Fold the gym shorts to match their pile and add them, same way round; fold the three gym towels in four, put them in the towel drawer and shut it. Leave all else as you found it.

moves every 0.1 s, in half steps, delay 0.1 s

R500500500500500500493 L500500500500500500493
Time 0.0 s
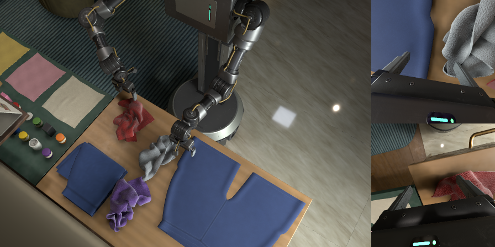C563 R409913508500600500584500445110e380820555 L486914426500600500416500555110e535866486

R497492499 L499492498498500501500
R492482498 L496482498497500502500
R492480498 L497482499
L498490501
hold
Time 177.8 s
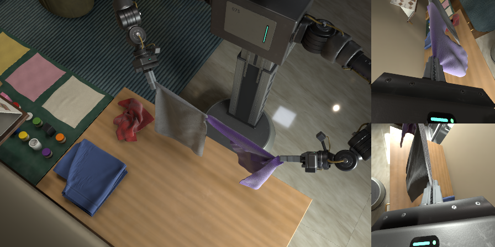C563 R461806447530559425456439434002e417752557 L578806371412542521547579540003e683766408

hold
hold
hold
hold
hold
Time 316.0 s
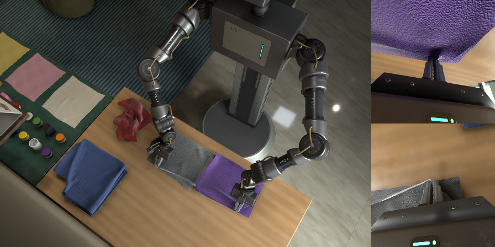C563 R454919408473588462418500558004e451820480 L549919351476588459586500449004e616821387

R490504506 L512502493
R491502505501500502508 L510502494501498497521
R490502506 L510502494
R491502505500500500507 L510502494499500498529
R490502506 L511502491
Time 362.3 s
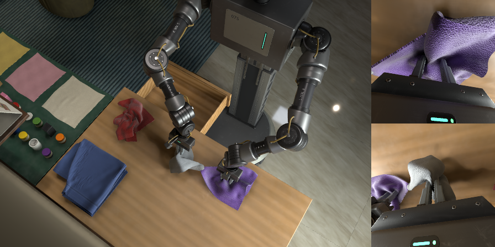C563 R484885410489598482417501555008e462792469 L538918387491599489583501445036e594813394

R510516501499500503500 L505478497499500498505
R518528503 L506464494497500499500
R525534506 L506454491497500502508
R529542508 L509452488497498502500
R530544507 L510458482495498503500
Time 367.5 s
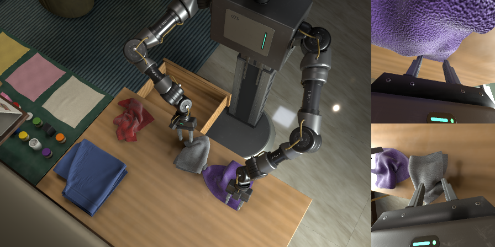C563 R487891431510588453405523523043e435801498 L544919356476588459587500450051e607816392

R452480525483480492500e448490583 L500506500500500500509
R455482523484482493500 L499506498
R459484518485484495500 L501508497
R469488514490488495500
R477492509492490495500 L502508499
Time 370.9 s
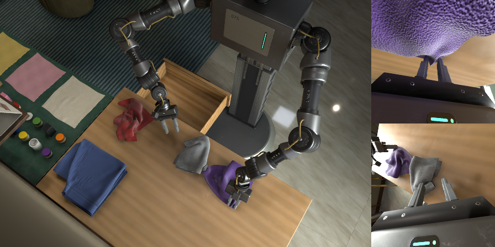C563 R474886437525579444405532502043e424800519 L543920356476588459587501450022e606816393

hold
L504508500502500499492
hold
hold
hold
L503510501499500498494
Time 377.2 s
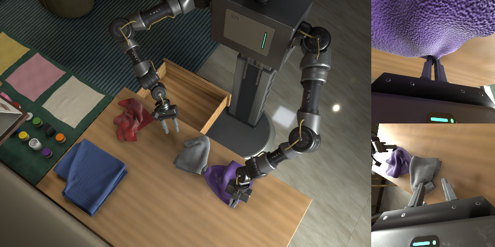C563 R474886437525579444405532502043e424800519 L543920356476588459587501450008e607816393

L501470502498506501495
L499454505497508502500
L500442507495506503500e525458483
L499436510493506504500
L499436510493504504500
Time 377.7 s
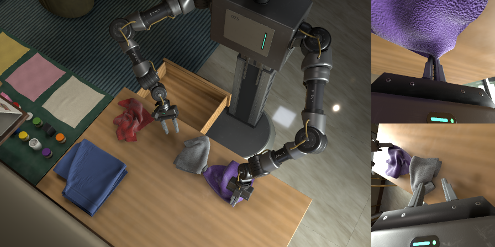C563 R474886437525579444405532502043e424799519 L543909357472586458584500446004e613808389

L497438511493502504500
L496436512491500505500
L497438514491500505500
L493436516492500507500
L493438516491500505500
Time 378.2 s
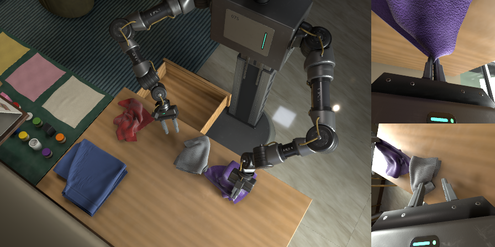C563 R474887437525579444405532502043e424799519 L543893361468582452583500445004e619800386

L493438519491500505500
L493440519491500505500e503468493
L493442516491500505500
L493450516493500504500
L495460515495500503500
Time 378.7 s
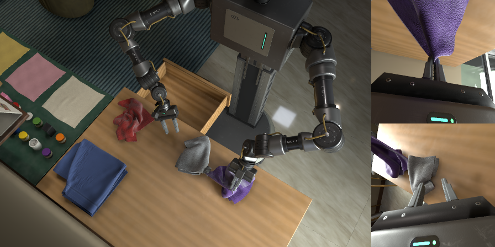C563 R474887437525579444405532502043e424799519 L541877365464576446584500445004e621793385

L495472510497500502500
L497486507
hold
hold
hold
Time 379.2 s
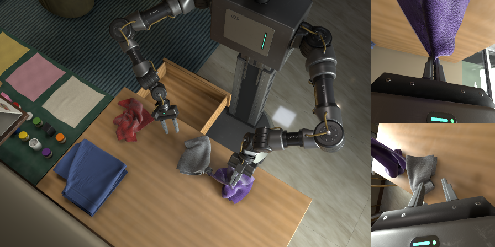C563 R474887437525579444405532502043e424799519 L540872367463575444584500445004e620791384

hold
L500498500
hold
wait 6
L498490497499502503500
L496478493498502504500
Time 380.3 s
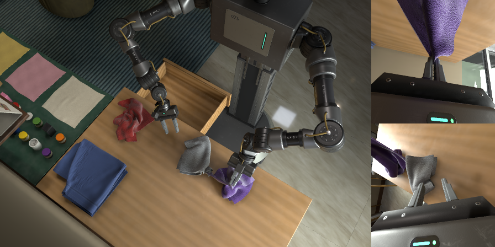C563 R474887437525579444405532502043e424799519 L540872367463575444584500445004e621791384

L492464491495500503500
L488454488495500503500
L484444486493500504500
L483440484493500504500
L483436484493500504500
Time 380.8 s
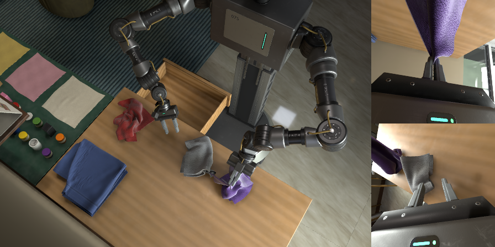C563 R474887437525579444405532502043e424799519 L537861364461571441583501445004e620785384

L483436484493500504500e491460496
L483436484491500505500
L481436484491500505500
L481438484491500505500
L481436484491500505500
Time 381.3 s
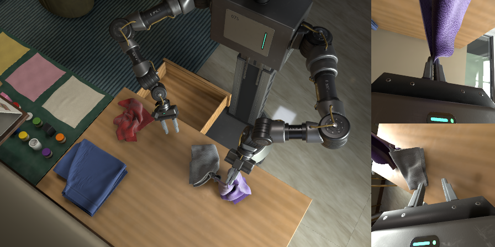C563 R474887437525579444405532502043e424799519 L532844360458565437583500445004e618776383

L481438484491500505500
L479436485490500506500
L478436487490500506500
L478436487490500506500
L476438487491500508500e490468503
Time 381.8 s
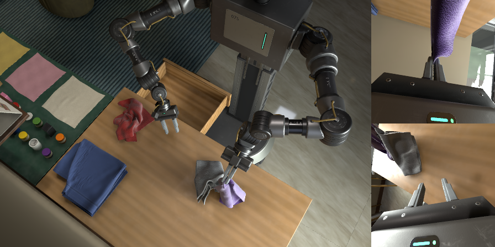C563 R474887437525579444405532502043e424799519 L527828356455557432583500445004e616769384

L476438487489500509500
L476438487490500506500
L476438487490500506500
L477442488490500506500
L479450492491500505500
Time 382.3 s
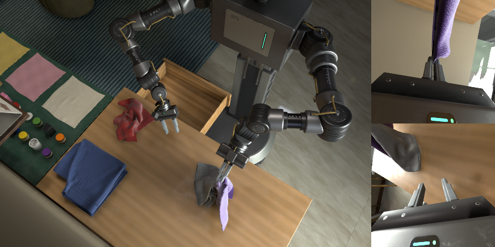C563 R474887437525579444405532502043e424799519 L521812352452548427583500445004e613762385

L484460493493500504500
L488470496496500505500
L495484499
hold
hold
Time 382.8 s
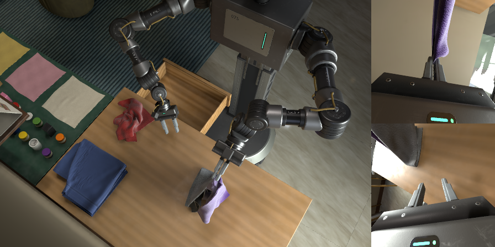C563 R474887437525579444405532502043e424799519 L517804351450544425584501445004e612760385

L500500500
hold
hold
hold
hold
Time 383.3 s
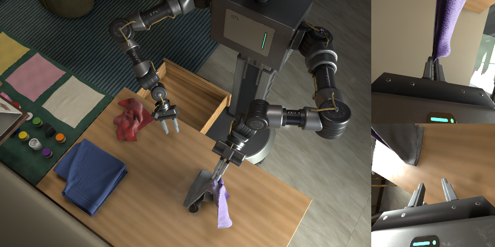C563 R474887437525579444405532502043e424799519 L517804351450544425584501445004e612760385

hold
hold
hold
hold
hold
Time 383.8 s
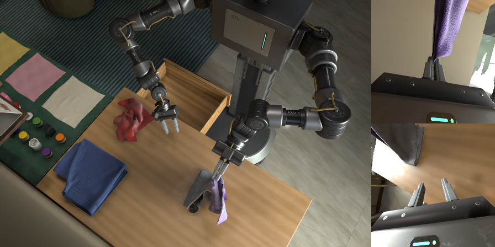C563 R474887437525579444405532502043e424799519 L517804351450544425584501445004e612760385

hold
hold
hold
hold
hold
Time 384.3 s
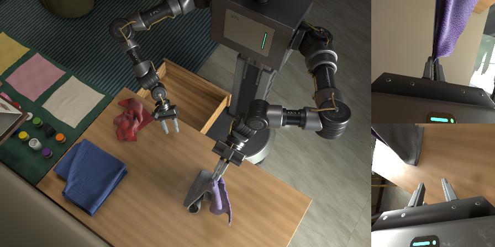C563 R474887437525579444405532502043e424799519 L517804351450544425584501445004e612760385

hold
hold
hold
hold
hold
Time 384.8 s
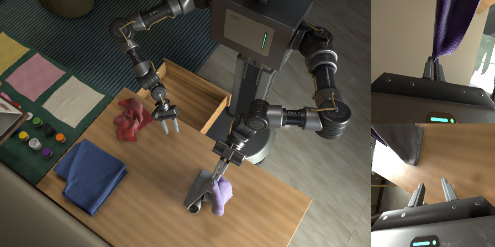C563 R474887437525579444405532502043e424799519 L517804351450544425584501445004e612760385

hold
hold
hold
hold
hold
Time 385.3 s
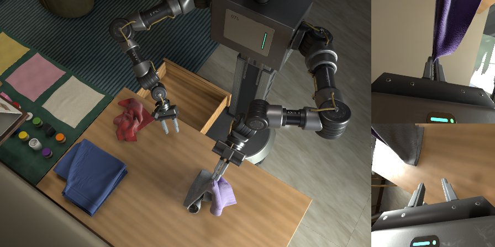C563 R474887437525579444405532502043e424799519 L517804351450544425584501445004e612760385

hold
hold
hold
hold
hold
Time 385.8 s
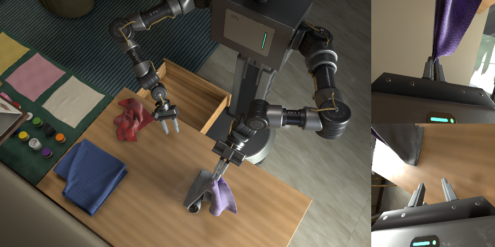C563 R474887437525579444405532502043e424799519 L517804351450544425584501445004e612760385

hold
hold
hold
hold
hold
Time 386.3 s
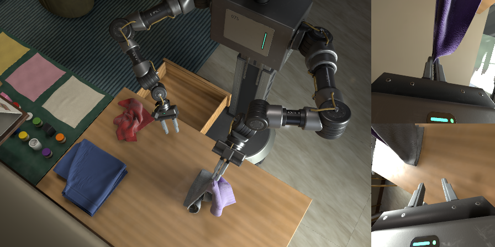C563 R474887437525579444405532502043e424799519 L517804351450544425584501445004e612760385

hold
hold
hold
hold
hold
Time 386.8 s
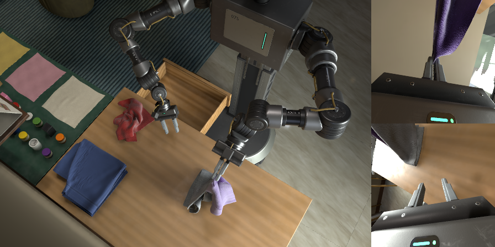C563 R474887437525579444405532502043e424799519 L517804351450544425584501445004e612760385

hold
hold
hold
hold
hold
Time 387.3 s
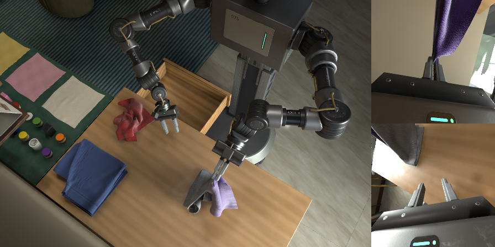C563 R474887437525579444405532502043e424799519 L517804351450544425584501445004e612760385

hold
hold
hold
hold
hold
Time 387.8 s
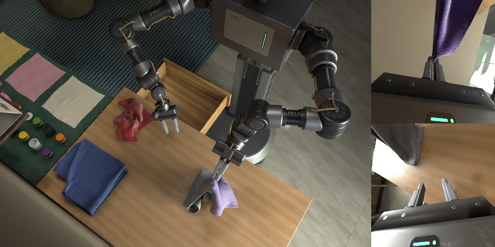C563 R474887437525579444405532502043e424799519 L517804351450544425584501445004e612760385

hold
hold
hold
hold
hold
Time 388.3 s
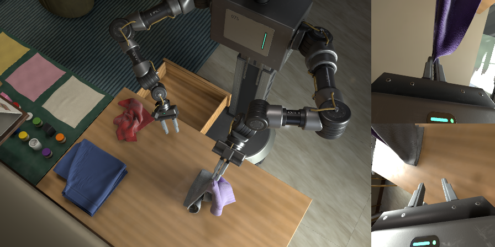C563 R474887437525579444405532502043e424799519 L517804351450544425584501445004e612760385

hold
hold
hold
hold
hold
hold
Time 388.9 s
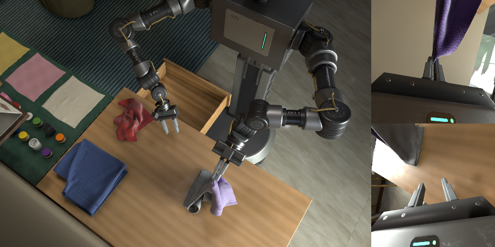C563 R474887437525579444405532502043e424799519 L517804351450544425584501445004e612760385

hold
hold
hold
hold
R496500505496498500503 L494496506500502500500
R492500510494498501500 L486494511500504500500
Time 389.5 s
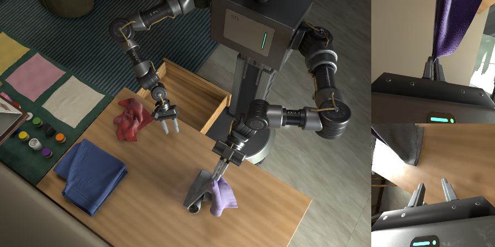C563 R474886437525579444405532502043e423800520 L517804351450544425583501445004e611760385

R489500516490496503500 L475492520
R487498517485496507503 L468490524498506501500
R483498522484494508500 L464488529497506499500
R481498523481494507500 L461488533498508501500e465484507
R480496521481494507500 L463486536500508500500e466482509
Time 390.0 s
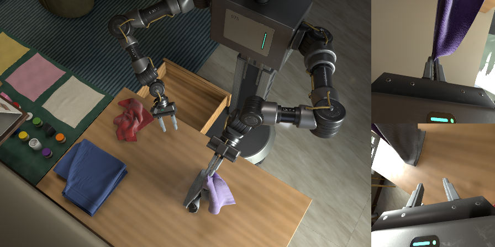C563 R471886441524573436404527495049e421802530 L510802356447543427581500441004e604758387

R480498521481494507504 L463488536500508500500
R480498517479494508500 L465488538498508501500
R482500516479494508500 L466488537498508501500
R483498515481494507500 L468488536500508500500
R482498513481494507503 L468490536500508500500
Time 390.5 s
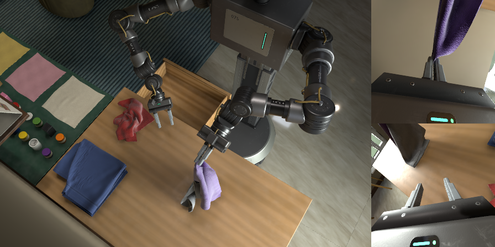C563 R465886446523561425403517484053e421806542 L500799367442543431576500435004e596755389

R483498510481492504500 L471490537498508501500
R483500510483490503500 L470490539498508501500
R485498509482490501500 L473490540500508500500
R485500509482492501503 L475492543500508500500
R485498509482492501500 L478492544500508500500
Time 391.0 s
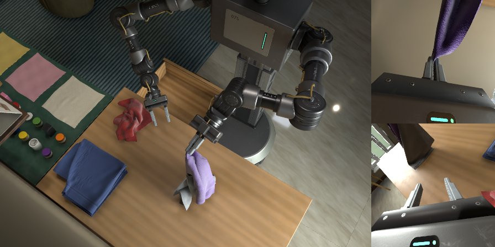C563 R461886449527551418404512475059e421809548 L493797376438542434572500431004e589753392

R485500507484490500500 L480490547498510501500e478482513
R485500507484490500500 L482490548498510501500e478482513
R487500506484490500503 L483492550501508502500
R484500505482490501500 L484492552501508502500
R485500502482490501500 L486492550500508500500e475476520
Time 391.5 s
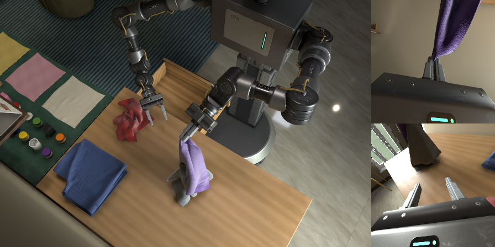C563 R457886451535537414407506465062e422812551 L488795390432541439567500425004e583750395

R487500501484492500500 L490492548500508500500e476472522
R489500502487492501500 L492494545500508500500e480466524
R493500500489494502500 L493494535e485468521
R495500499491496501503 L497496525500504500500e487476517
L498498513e494486509
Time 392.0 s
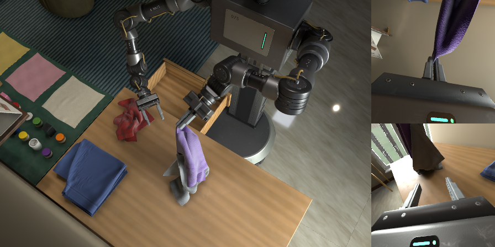C563 R454886451540528413409500459062e424815550 L485793399429541443563500422004e578742401

L500500504
hold
hold
hold
hold
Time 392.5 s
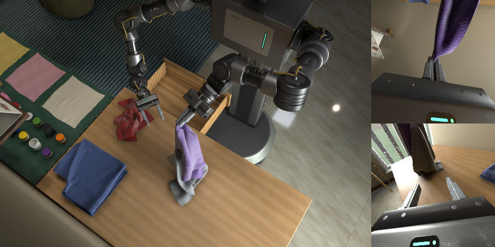C563 R454886451540527413409500458065e424816550 L485794400429541443562500422004e577741401

hold
R500498500
R501496502
hold
hold
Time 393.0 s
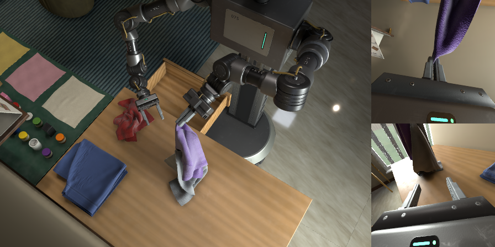C563 R454886451540527413409500458065e424815551 L485794400429541443562500422004e577741401

R500500500
hold
hold
hold
hold
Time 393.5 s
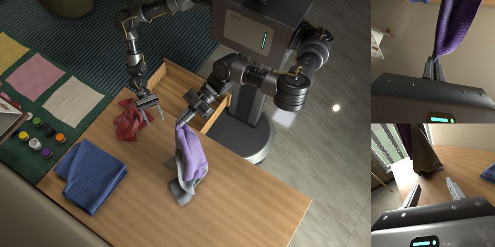C563 R454886451540527413409500458065e424815551 L485794400429541443562500422004e577741401

hold
hold
hold
hold
hold
